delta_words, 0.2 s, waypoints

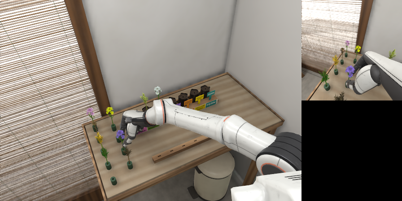R -180 821 632, -42 88 -23, -40 5 91, 4, tips 21 48 176, 23 84 178, 9 62 106, -14 57 93, -31 55 85. Base. Camera 918, -5 68 73, 100 8 0

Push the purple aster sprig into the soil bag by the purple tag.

R left 4 down 6 near 2 tipaway 0 close 1t500500500i500500500m500500500r499500500l500500500 B500500500
